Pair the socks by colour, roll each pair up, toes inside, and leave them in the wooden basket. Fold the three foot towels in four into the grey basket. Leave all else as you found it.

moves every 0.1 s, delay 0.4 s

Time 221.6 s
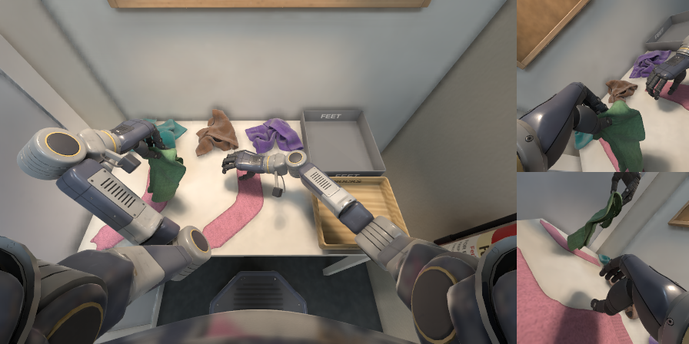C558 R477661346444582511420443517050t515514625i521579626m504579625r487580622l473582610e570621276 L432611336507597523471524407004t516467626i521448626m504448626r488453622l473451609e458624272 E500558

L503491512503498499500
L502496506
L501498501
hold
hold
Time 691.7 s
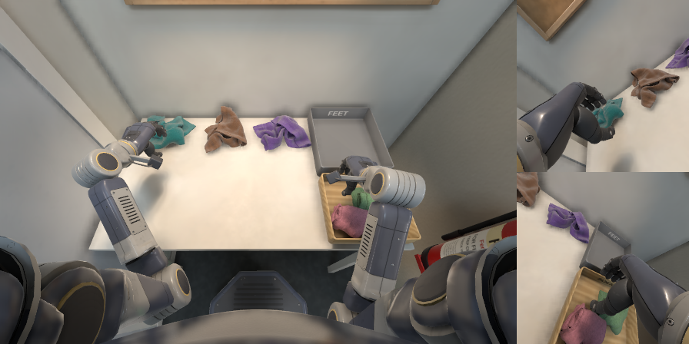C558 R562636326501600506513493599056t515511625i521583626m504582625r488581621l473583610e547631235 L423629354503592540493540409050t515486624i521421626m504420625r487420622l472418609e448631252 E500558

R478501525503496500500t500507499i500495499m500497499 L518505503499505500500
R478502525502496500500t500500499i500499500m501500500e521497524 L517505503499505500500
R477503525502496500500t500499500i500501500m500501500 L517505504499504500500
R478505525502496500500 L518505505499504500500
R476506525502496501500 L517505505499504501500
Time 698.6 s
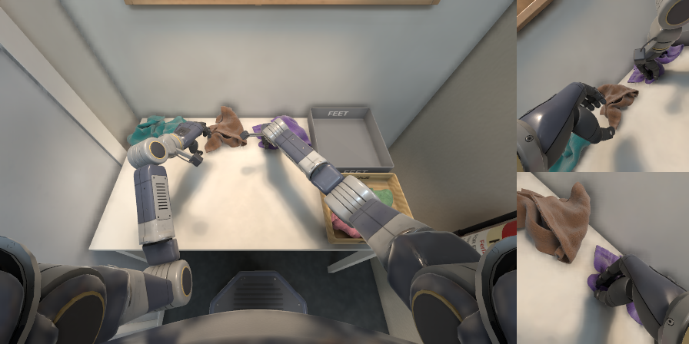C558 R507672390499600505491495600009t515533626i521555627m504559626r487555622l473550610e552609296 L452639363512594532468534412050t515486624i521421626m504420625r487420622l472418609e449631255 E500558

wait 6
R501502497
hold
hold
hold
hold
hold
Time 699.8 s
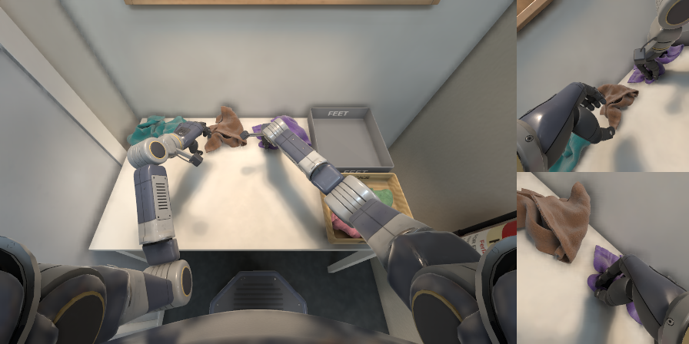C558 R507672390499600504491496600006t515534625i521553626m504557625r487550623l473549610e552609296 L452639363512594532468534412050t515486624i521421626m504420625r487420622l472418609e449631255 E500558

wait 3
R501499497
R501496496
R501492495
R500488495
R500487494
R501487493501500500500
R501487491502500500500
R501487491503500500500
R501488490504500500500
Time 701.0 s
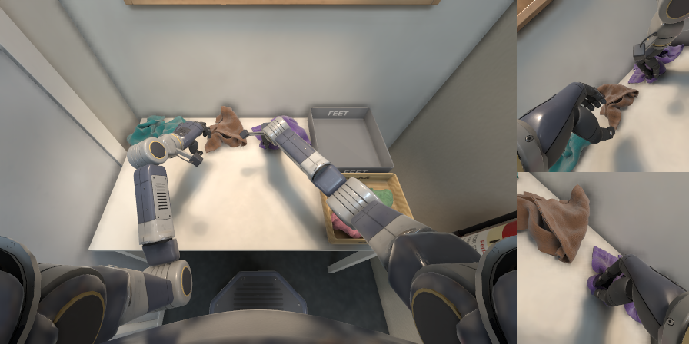C558 R507669388499600504492496600005t515534625i521553626m504557625r487549623l473549610e553610295 L452639363512594532468534411050t515486624i521421626m504420625r487420622l472418609e449631255 E500558

R502488489504500500500
R502490488503500500500e509506491
R502491489503500500500
R502493491503500500500
R501495492
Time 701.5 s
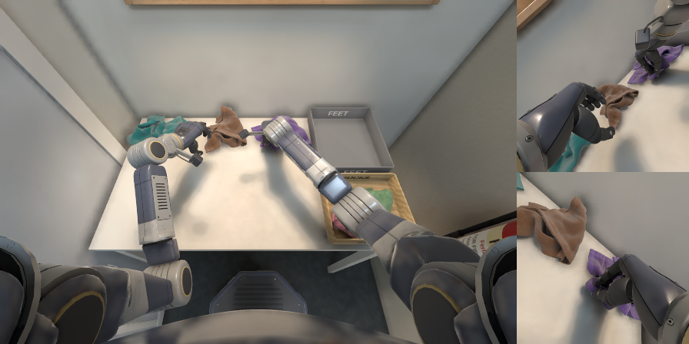C558 R507663385499600507492493599005t515534625i521553626m504557625r487549623l473549610e557614290 L452639363512594532468534411050t515486624i521421626m504420625r487420622l472418609e449631255 E500558

hold
hold
R500499499
hold
hold
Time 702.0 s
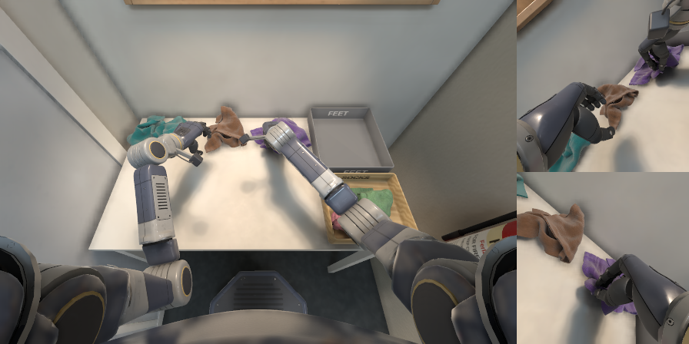C558 R508658380499599514492486599005t515535625i521553626m504557625r487549623l473549610e561618285 L452639363512594532468534411050t515486624i521421626m504420625r487420622l472418609e449631255 E500558

R502499494501500501500
R503499489
R505500483501499500500
R506499479
R507499476501499500500
R508500475
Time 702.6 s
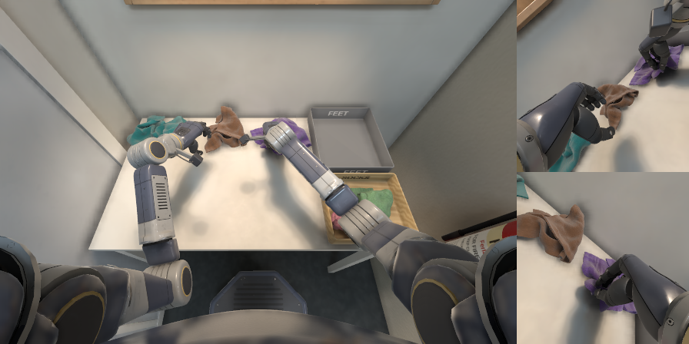C558 R508658379499599514492486599005t515535625i521553626m504557625r487549623l473549610e561618284 L452639363512594532468534411050t515486624i521421626m504420625r487420622l472418609e449631255 E500558

R508500475501499500500
R507499475
R507499474501499500500
R508499474
R508499474501499500500
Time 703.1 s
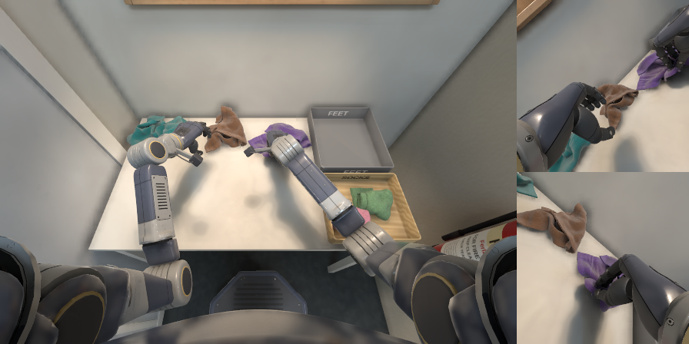C558 R512658368498599516490484598005t515535625i521553626m504557625r487549623l473549610e563625272 L452639363512594532468534411050t515486624i521421626m504420625r487420622l472418609e449631255 E500558

R507499475
R507500475501500500500
R508499475501500500500
R507499474501499500500
R507499475
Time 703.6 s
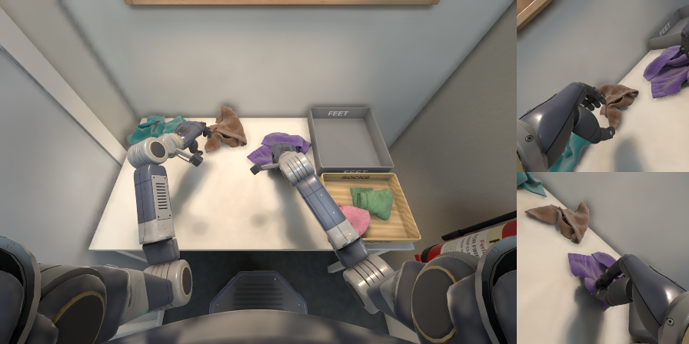C558 R516657354498598518488482598005t515535625i521554626m504557625r487549623l473549610e561630255 L452639363512594532468534411050t515486624i521421626m504420625r487420622l472418609e449631255 E500558

R507499476501499500500
R507499478e476493468
R505500483
R503500488
R502500493
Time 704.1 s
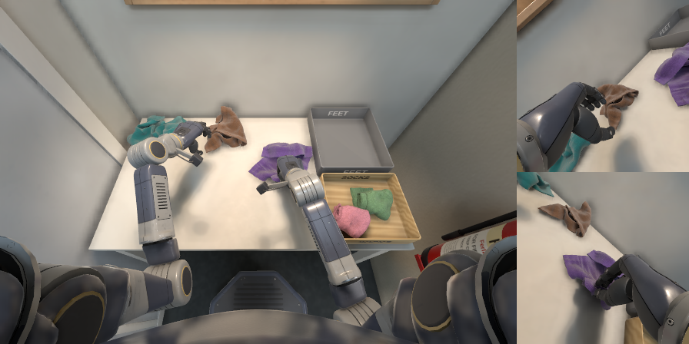C558 R520657341497598519488480597005t515535625i521554626m504557626r487549623l473549610e552631234 L452639363512594532468534411050t515486624i521421626m504420625r487420622l472418609e449631255 E500558

hold
R501499499501500500500
hold
hold
R501500498501498500500 L505501497499502500500t500495500i500505500m500504500r500504500l500504500
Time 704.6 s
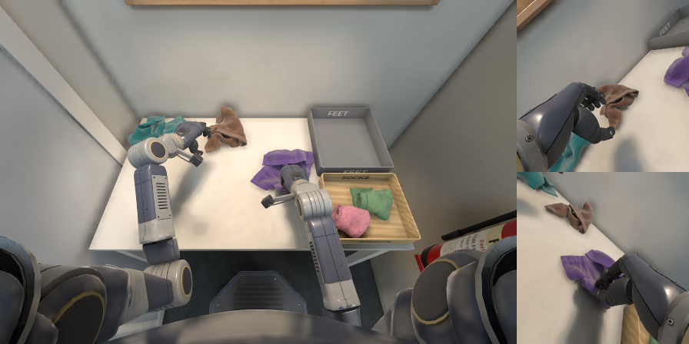C558 R522657333497598520487480597005t515535625i521554626m504557626r487549623l473549610e543628223 L452639363512594532468534411050t515486624i521421626m504420625r487420622l472418609e449631255 E500558

R503501497502496501500 L510504495499503501500m500505500r500505500
R506501495504494502500 L515506494498503501500t500498500i500501500m500501500l500504500
R507501494505493502500 L519508493497504501500t500493499i500503499m500502500
R508502494505492502500 L523509491497505502500t500499500i500501500
R509502495506491502500 L524510491496505502500i500501500
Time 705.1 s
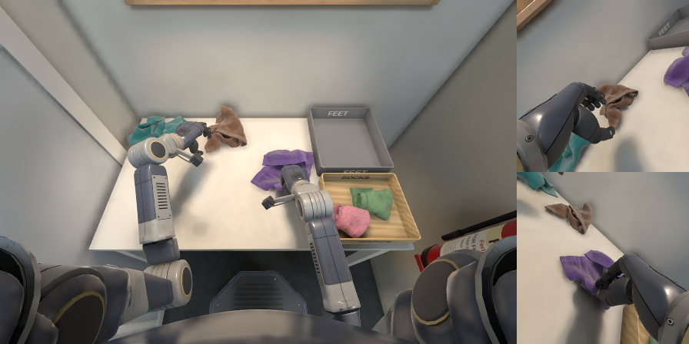C558 R522657333497598521486479597005t515535625i521554627m504557626r487549623l473549610e543628222 L452639363512594532468534412050t515485624i521421626m504420625r487420622l472418609e449631255 E500558

R509502494506491502500 L524510491496505502500
R509502494506491502500 L524510491497505502500
R509502494506490502500 L525510491497505502500
R508502494506490502500 L524510491496505502500
R508501494506491503500 L524510491496505502500
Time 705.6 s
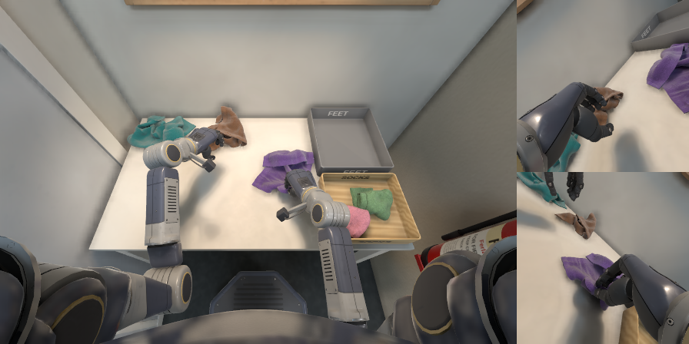C558 R526658331490595529473469591005t516535625i521554627m504557626r487549623l473549610e541626216 L463644359512596525459528413039t515480624i521426626m504425625r487425622l472423609e450631253 E500558

R508501495506491503500 L524510492497505502500
R508502495505491502500 L523510492497505501500
R507501495505492502500 L520508492497505501500
R505501496504494501500 L516507493497504501500
R504500497503495501500 L511505495498502501500
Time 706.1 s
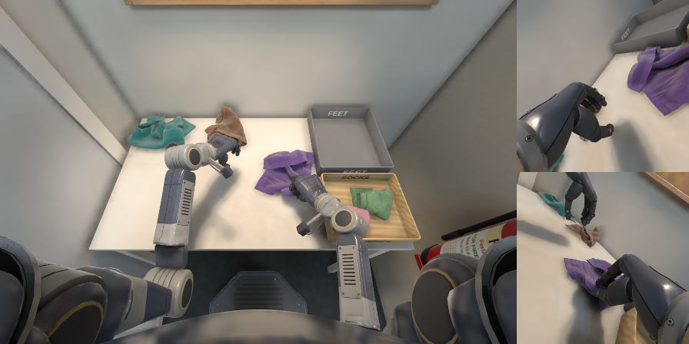C558 R530659328480591537460458581005t516536625i521555627m504557626r487549623l473549610e543625214 L477651354510598517450520416040t515480624i521426626m504425625r487425622l472423609e450631252 E500558

L506502497
hold
R500500499
hold
L500500499t500499500i500501500r500502500l500501500
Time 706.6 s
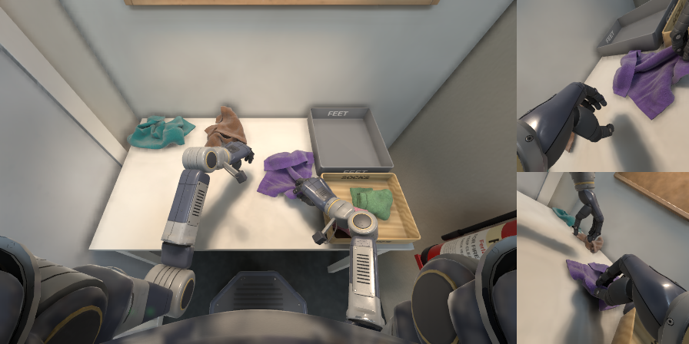C558 R533660327472587541451450572005t517536625i521555627m504557626r487549623l473549610e543626215 L486655351508599511444514419040t515480624i521426626m504425625r487425622l472423609e450631253 E500558

L503500497500499500500t500495499i500503499m500501499
L507501495499498501500t500499500i500501500m501500500
L510502494498496501500m500501500
L512504493498495501500
L513505491498494501500
L515506491498494501500
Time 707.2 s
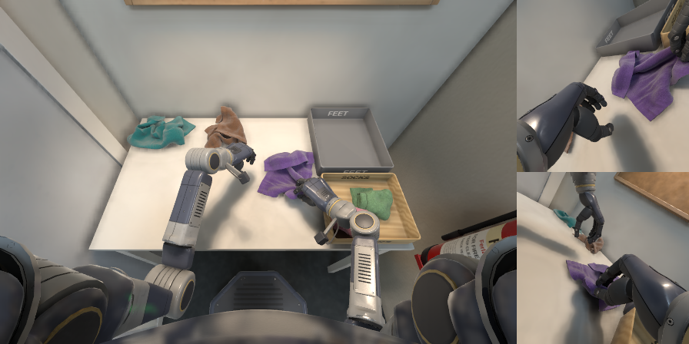C558 R534660327471587541451450571005t517536625i521555627m504557626r487549622l473549610e543626215 L488656350508599511444513418036t515478624i521428625m504426625r487427622l472424609e450631253 E500558

L514507492498494502500
L513509492497494502500
L513509492497494501500
L512509493498494501500
L511510494499495501500
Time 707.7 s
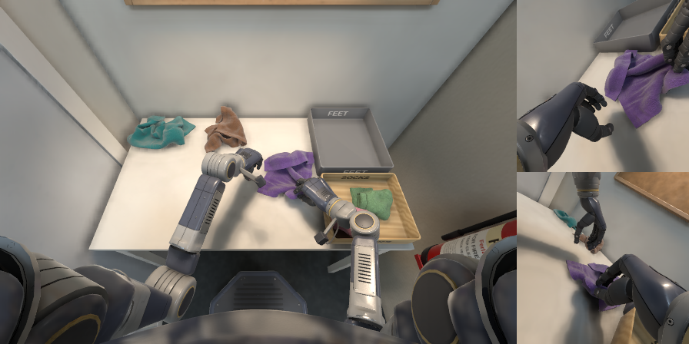C558 R534660327471587541451450571005t517536625i521555627m504557626r487549622l473549610e543626215 L495659346505600507453509412037t515479624i521427626m504427625r487427622l472424609e451631251 E500558

L511511493499497501500
L510512493
L508514494
L505514496
L502514498
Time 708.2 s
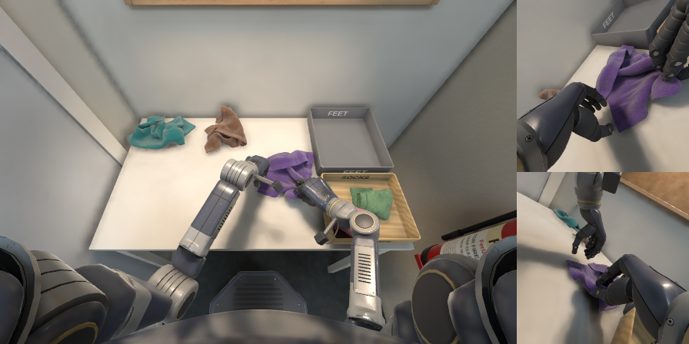C558 R534660327471587541451450571005t517536625i521555627m504557626r487549622l473549610e543626215 L502664343502600503462504408037t515479624i521427626m504427625r487427622l472424609e451631251 E500558

L500511499
L499508499
L499504499
hold
hold
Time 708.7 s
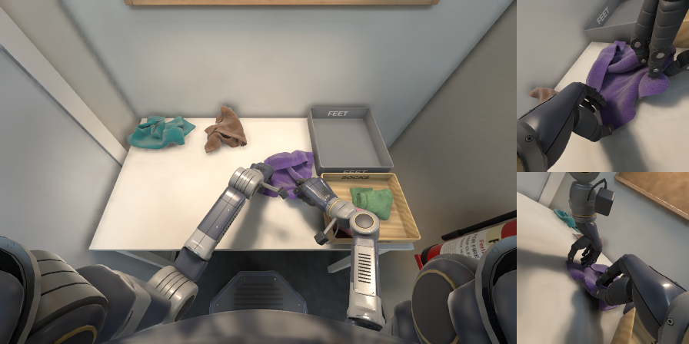C558 R534660327471587541451450571005t517536625i521555627m504557626r487549622l473549610e543626215 L505671341501600503462503407037t515479624i521427626m504427625r487427622l472424609e451631250 E500558

Lt500496500i500505500m500504500r500504500l501504500
Lr500505500l501505500
Lt500495500i500506500m500504500r500505500l500505500
Lt500495500i500506500m500504500r500505500l500504500
Lt500495500i500506500m500504500r500505500l500505500
Lt500495500i500506500m500504501r500505500l500505500
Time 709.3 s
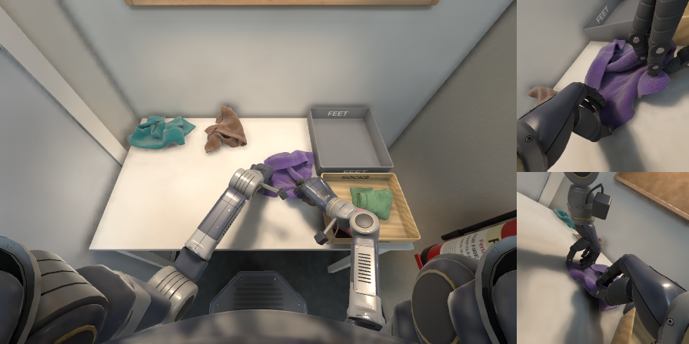C558 R534660327471587541451450571005t517536625i521555627m504557626r487549622l473549610e543626216 L505673341501600503462503407036t515479624i521428626m504428625r487428622l472425609e451631251 E500558

Lt500495500i500507500m500504501r500505500l500505500
Lt500494500i500507500m500505500r500505500l500505500
L499503498t501494500i500508500m500506500r500505500l500506500
Lt501494500i500508499m500506500r500506500l500506500
Lt501494500i500509499m500505500r500506500l500506500
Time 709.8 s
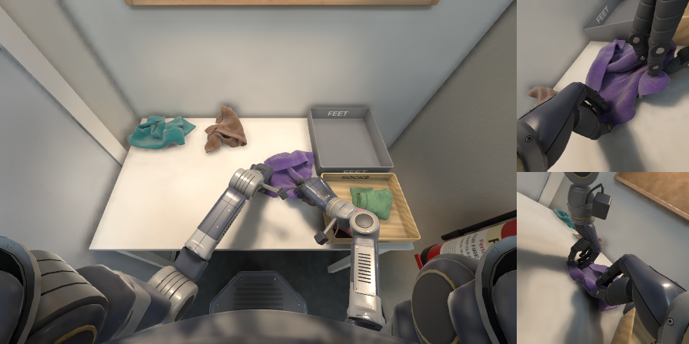C558 R534660327471587541451450571005t517536625i521555627m504557626r487549622l473549610e543626216 L505673341501600503462503407023t515474625i521437626m504434625r487436622l472433609e451631251 E500558

Lt500494500i500508499m500506500r500506500l500506500
Lt500493499i500507498m500505500r500506500l500506500
Lt500496499m500506500r500506500l500506500
Lt500497499i499502499m500506499l501505500
Lm500506500
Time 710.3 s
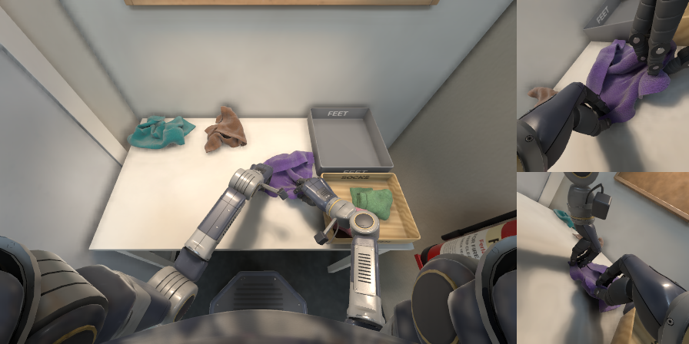C558 R534660327471587541451450571005t517536625i521555627m504557626r487549622l473549610e543626216 L505673341501600503462504407007t515467625i521446626m504443625r487445622l472442609e451631250 E500558

Lt501488497i499506498m500501499
Lt502482495i499509497m501502498
Lt503476492i499511495m501504496
hold
hold
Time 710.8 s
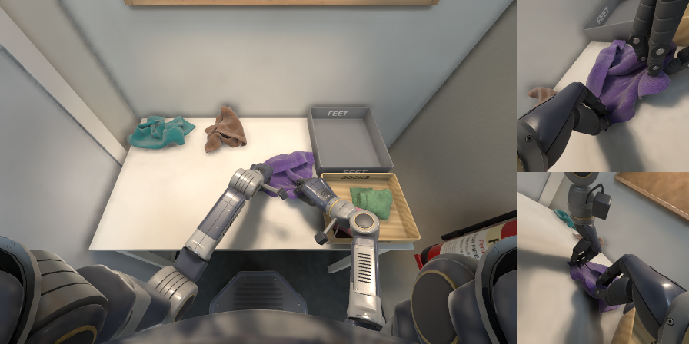C558 R533660327471587541451450571005t517536625i521555627m504557626r487549622l473549610e543626216 L505673341502600503462504407002t514468625i521451625m504450626r487452622l472450610e451631250 E500558

Lm500505498
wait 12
L500499499
L500495499
L500490499
L499485499501499499500
L498483498503498499500
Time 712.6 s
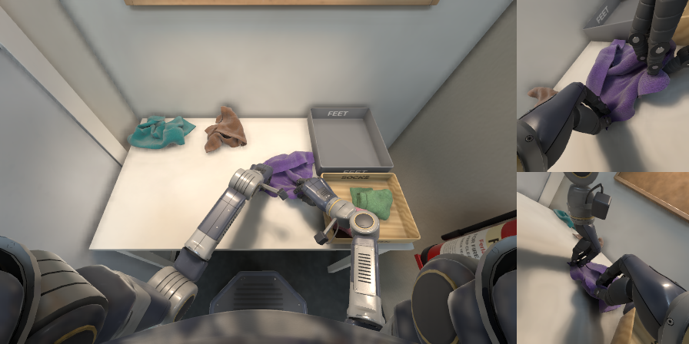C558 R534660327471587541451450571005t517536625i521555627m504557626r487549622l473549610e543626216 L505673341501600503462503407001t515465625i522450626m504449625r487453622l473451610e451631251 E500558

L496484497504496499500
L494484496505495498500
L492484495505495498500
L490486495505496498500
L490487495504496499500
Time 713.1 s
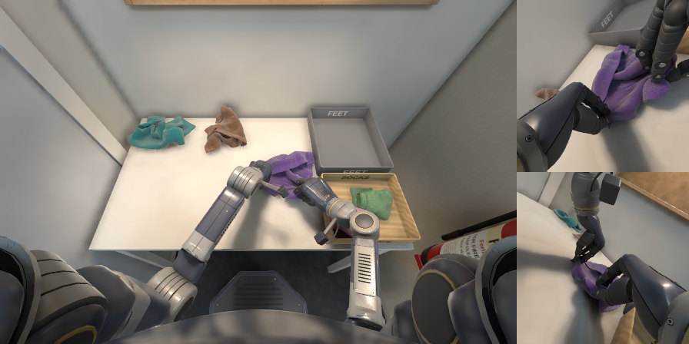C558 R534660327471587541451450571005t517536625i521555627m504557626r487549622l473549610e543626215 L504666340502600506465506407001t515465625i522449626m504449625r487453622l473451610e451631250 E500558

L491490495503497499500
L493493496503498499500t502480493
L495496498
hold
hold
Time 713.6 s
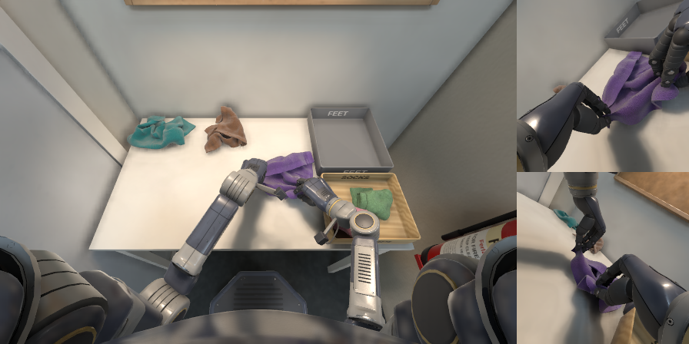C558 R534660327471587541451450571005t517536625i521555627m504557626r487549622l473549610e543626216 L500658339504599515473515405000t515464625i522449626m504449626r487453622l473451610e448632244 E500558

hold
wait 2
R499495501501501500500 L497496500501499500500
R498490504501503500500 L494491501502498500500
R496484506500505500500 L491486502504498499500
R495481507500506500500 L489482503505498499500
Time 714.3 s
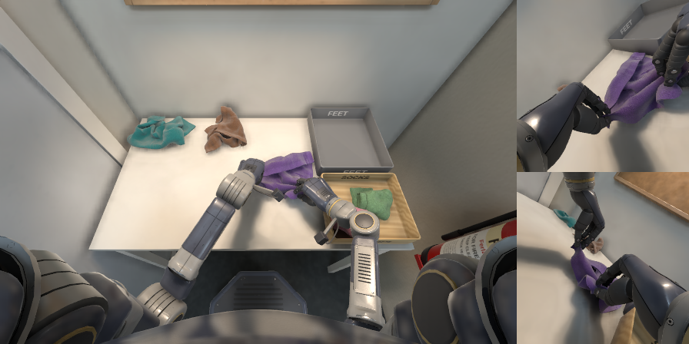C558 R534660327471587541451450571005t517536625i521555627m504557626r487549622l473549610e543626216 L498657338505598517474517405000t515464625i522449626m504449626r487453622l473451610e446632242 E500558

R495478509500507500500 L487479503505497499500
R494477510500508500500 L487478503505496499500
R494476510501508500500 L487478503506496499500
R494476509501507500500 L486478503506497499500
R494476508500507500500 L486478503506497499500
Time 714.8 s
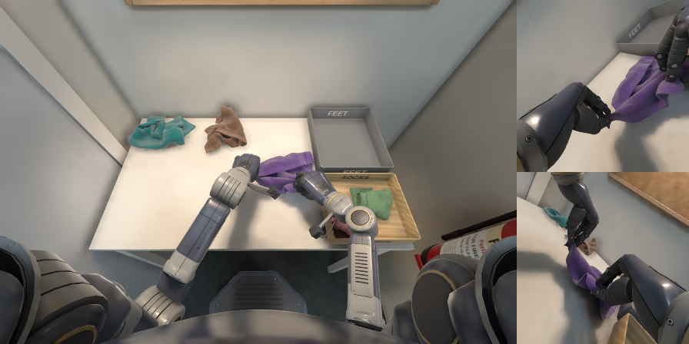C558 R532653330475587543456450575005t517536625i521555627m504557626r487549622l473549610e544626215 L494651340505597523478523405000t515464625i522449626m504449626r487453622l473451610e446632241 E500558

R493476508500508500500 L487478502506497499500
R493475507501508500500 L487477502505497499500
R493475507501507500500 L487477502504497499500
R493476507501506500500 L487477502504498499500
R493476506501505500500 L487477502504499500500
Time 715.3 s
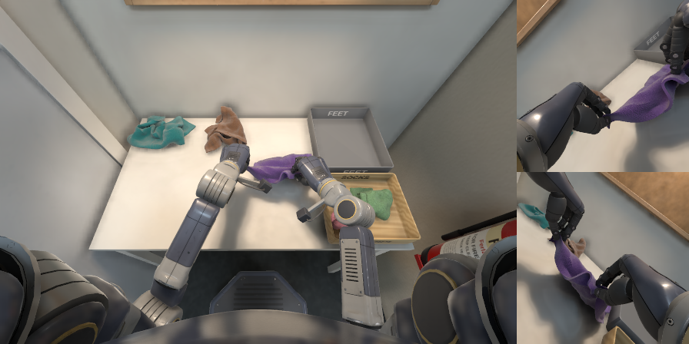C558 R529640336481587546467450580005t516536625i521555627m504557626r487549623l473549610e545627217 L487638342505594533485534407000t515464625i522449626m504449626r487453622l473451610e445632239 E500558

R493476506502505500500r500499499 L488477502504499500500
R493476506502505500500 L488477502504498500500
R493476505502504500500 L487478502504498500500
R492476505502504501500 L487477502504498500500
R492476505501505501500 L487477502504498500500
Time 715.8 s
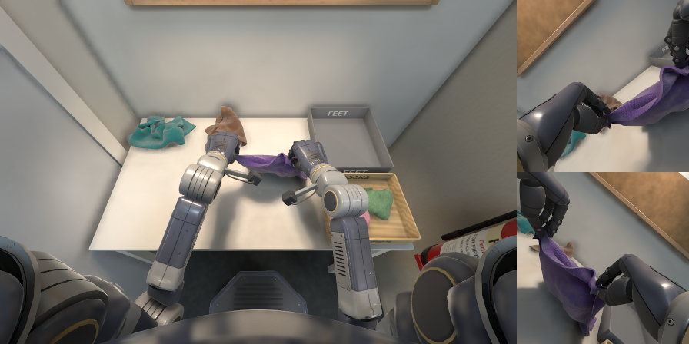C558 R525627340487586549477449583005t516536625i521555627m504558626r487549622l473549610e547629223 L480626344505591541489541410000t515464625i522448626m504448626r487453622l473451610e446632239 E500558

R493476505501505500500 L487477502504499500500
R492476505502505500500 L487477502504499499500
R492475505502505500500 L487477501504498499500
R491475504501504500500e512497542 L487476501504498500500
R491476504501504500500 L488476501504499500500
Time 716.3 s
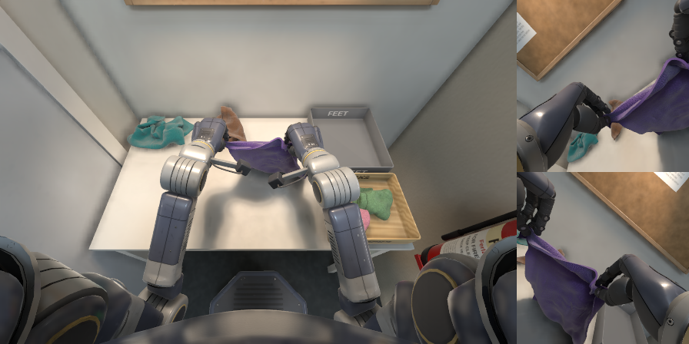C558 R521613344490584553485446583005t515536625i521555627m504558626r487548621l473549610e553631235 L473613346504588548492548413000t515463625i522448626m504448626r487453622l473451610e447632243 E500558

R493477504502505500500 L489478500503499500500e508499513
R492479502502504500500 L489480500503498500500e508498512
R493483501501503500500 L492483500503499500500e506498511
R495488500500502500500 L494488499502499500500
R498494500 L496494499
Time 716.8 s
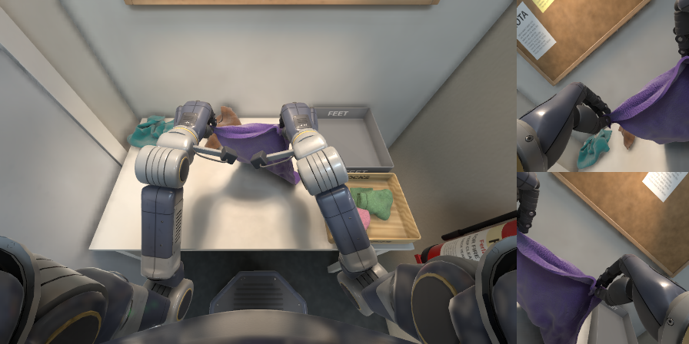C558 R516600347494583556492444582004t515536625i521554627m505557626r487548622l473549610e558630256 L466600347504584554494554416000t515463625i522448626m504448626r487453622l473451610e450631249 E500558

hold
R501500499
hold
hold
hold
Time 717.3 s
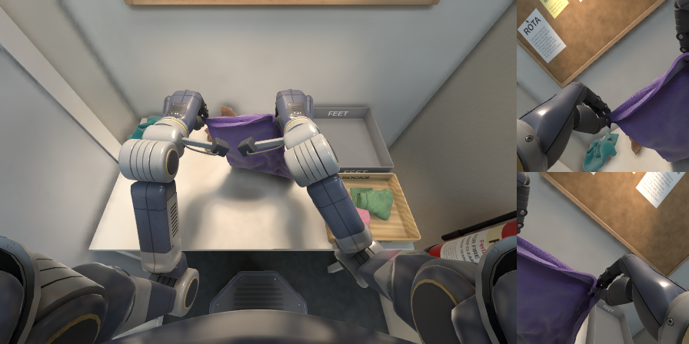C558 R513593348496582557496443582003t515536625i521554627m505556625r487548621l473549610e558627269 L463594348503582557496557418000t515463625i522448626m504448626r487453622l473451610e453631253 E500558

hold
hold
hold
hold
hold
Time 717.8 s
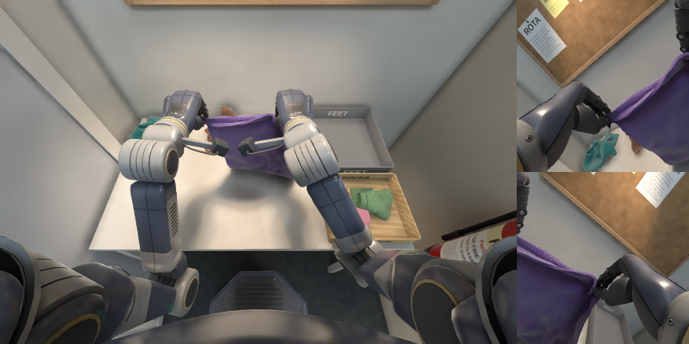C558 R513593348496582557496443582003t515536625i521554627m505556625r487548621l473549610e558627269 L463594348503582557496557418000t515463625i522448626m504448626r487453622l473451610e453631254 E500558

hold
hold
hold
hold
hold
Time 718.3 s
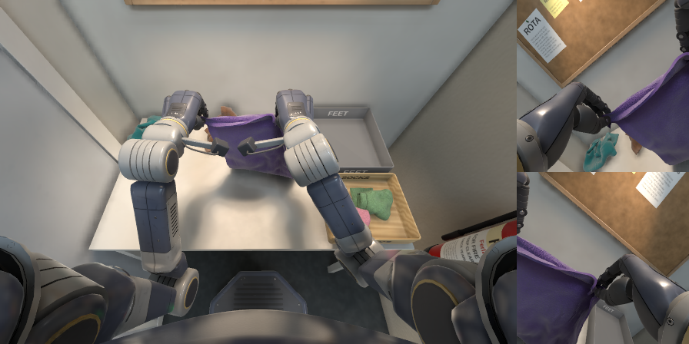C558 R513593348496582557496443582003t515536625i521554627m505556625r487548621l473549610e558627269 L463594348503582557496557418000t515463625i522448626m504448626r487453622l473451610e453631254 E500558

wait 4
R501500499 L500499499
R501497498 L500496498501500500500
R501493497501500499500 L500492498
R501489497502500499500 L500487497501500500500
R500485497502500500500 L499484496502500500500
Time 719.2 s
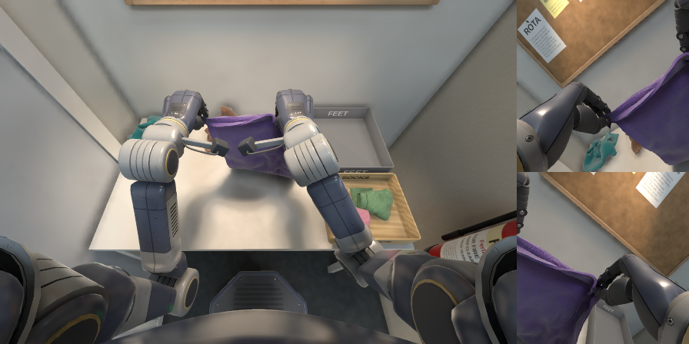C558 R513593348496582557496443582003t515536625i521554627m505556625r487548621l473549610e558627269 L463594348503582557496557418000t515463625i522448626m504448626r487453622l473451610e453631254 E500558

R500483496 L499482496502500500500
R501482495502500500500 L500481496502500500500
R501481495 L500480495502500500500
R501481495502500500500 L500480495502500500500
R500481496502500500500 L499480496502500500500
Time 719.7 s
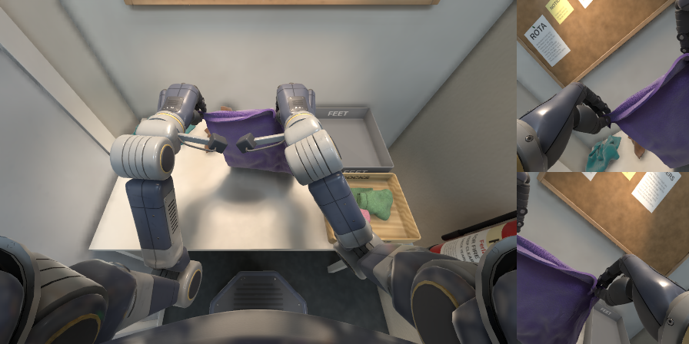C558 R513588347497580559496441580003t515536625i521554627m505556625r487548621l473549610e558625273 L463588347503581559496559419000t515463625i522448626m504448626r487453622l473451610e454630257 E500558

R500481496502500500500 L499481496502500500500
R500482496502500500500 L500482495502500500500
R501484496502500500500 L500483495502500500500
R501487496 L500486496502500500500
R500490497501500499500 L500490497
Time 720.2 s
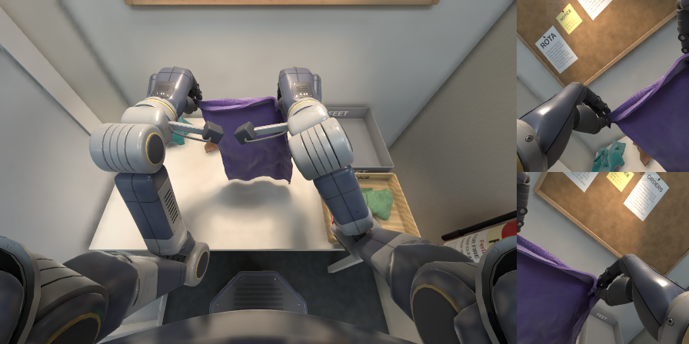C558 R513577345496578562496438578003t515537625i521554627m505556625r487548621l473549610e556621282 L463578345503579562496562421000t515463625i523448626m504448626r487453622l473451610e458627267 E500558

L500494498
R500498499
hold
hold
hold
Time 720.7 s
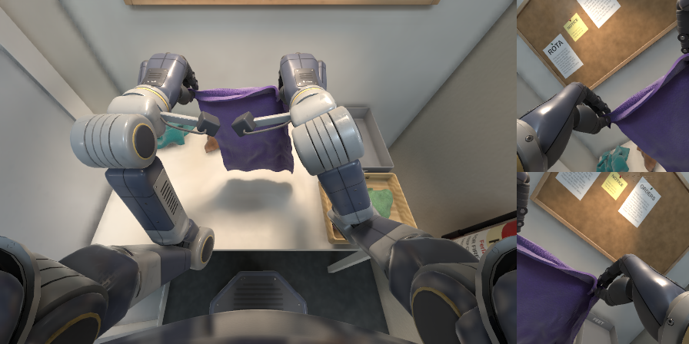C558 R513571344496577564496436577003t515537625i521554627m505556625r487548621l473549610e554616288 L463571344503577564496564423000t515463625i523448626m504448626r487453622l473451610e460623275 E500558

hold
hold
hold
hold
hold
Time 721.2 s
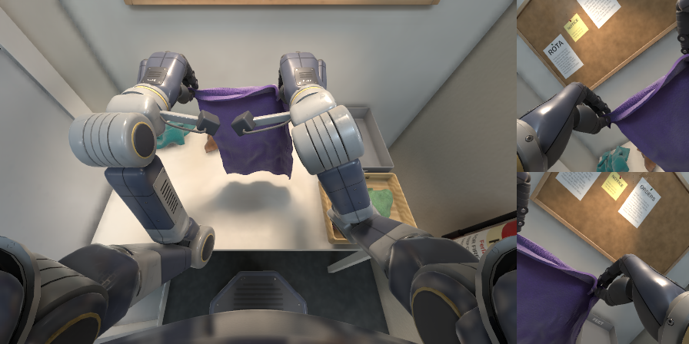C558 R513570344497577564496436577003t515537625i521554627m505556625r487548621l473549610e554616289 L463570344503577564496564423000t515463625i523448626m504448626r487453622l473451610e461622275 E500558

hold
hold
hold
hold
hold
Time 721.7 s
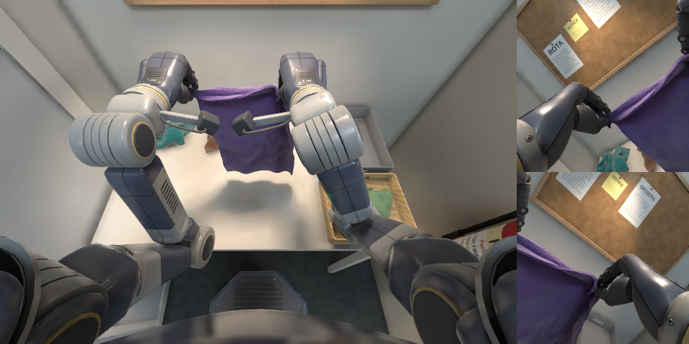C558 R513570344497577564496436577003t515537625i521554627m505556625r487548621l473549610e554616289 L463570344503577564496564423000t515463625i523448626m504448626r487453622l473451610e460622275 E500558

hold
hold
hold
hold
hold
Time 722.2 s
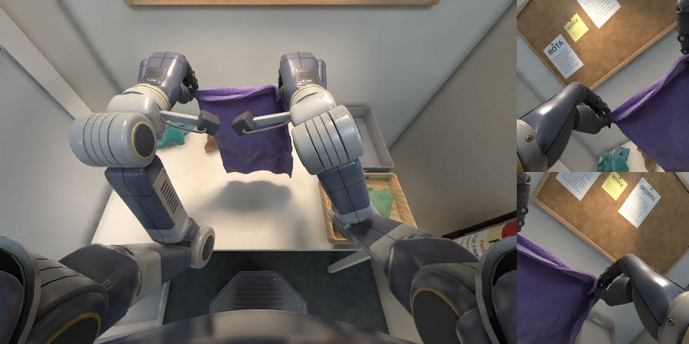C558 R513570344497577564496436577003t515537625i521554627m505556625r487548621l473549610e554616289 L463570344503577564496564423000t515463625i523448626m504448626r487453622l473451610e460622275 E500558

hold
hold
hold
hold
hold
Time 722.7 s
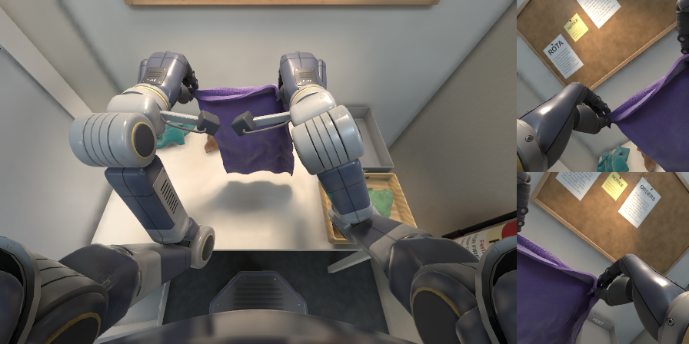C558 R513570344497577564496436577003t515537625i521554627m505556625r487548621l473549610e554616289 L463570344503577564496564423000t515463625i523448626m504448626r487453622l473451610e460622275 E500558

hold
hold
hold
hold
hold
hold
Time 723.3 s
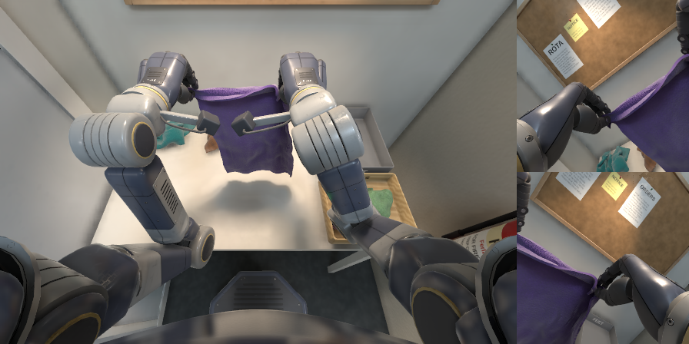C558 R513570344497577564496436577003t515537625i521554627m505556625r487548621l473549610e554616289 L463570344503577564496564423000t515463625i523448626m504448626r487453622l473451610e460622275 E500558

hold
hold
hold
hold
hold
hold
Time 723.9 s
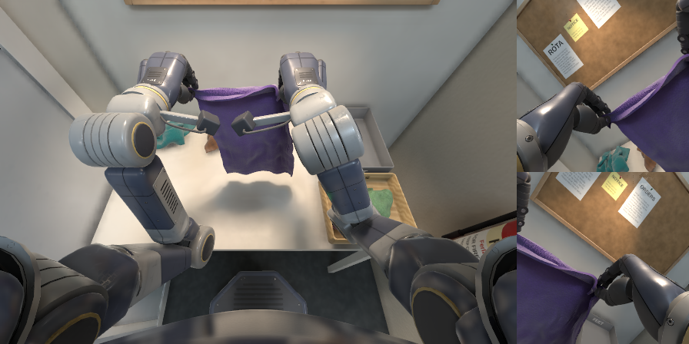C558 R513570344497577564496436577003t515537625i521554627m505556625r487548621l473549610e554616289 L463570344503577564496564423000t515463625i523448626m504448626r487453622l473451610e460622275 E500558

hold
hold
hold
hold
hold
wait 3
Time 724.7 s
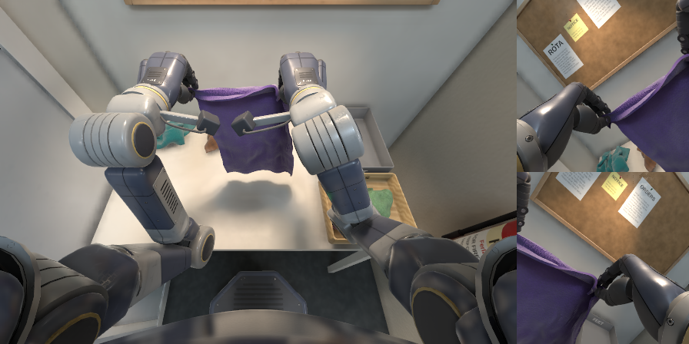C558 R513570344497577564496436577003t515537625i521554627m505556625r487548621l473549610e554616289 L463570344503577564496564423000t515463625i523448626m504448626r487453622l473451610e460622275 E500558

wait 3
R502501498 L500501498
R503503497499500500500 L501502497499500500500
R503505495498501500500 L503504495498500500500
R504507495497501500500 L504505495497500500500
R504508494496500500500 L504506494496500500500
R505509494496500500500e505502498 L504506494496500501500
R505509494496500500500e505502497 L504506494496500501500
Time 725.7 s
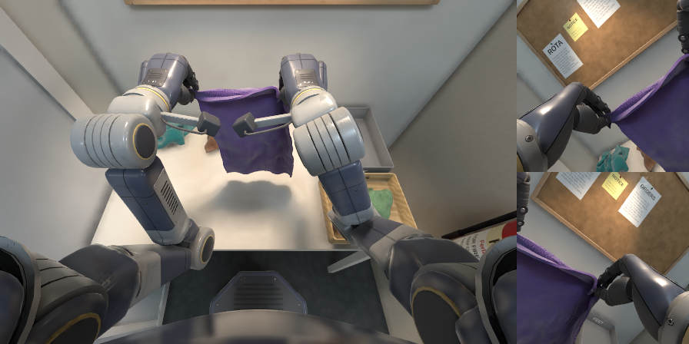C558 R514571343496577564496436577003t515537625i521554627m505556625r487548621l473549610e554616288 L463571344504577563496563423000t515463625i523448626m504448626r487453622l473451610e460623275 E500558

R505508494496500500500 L505507494496500500500
R505508494496500499500 L505507494496500500500
R505509494496500499500 L504507493496500500500
R505509494496500500500 L504506494497500500500
R505509494496500500500 L504507494496500500500
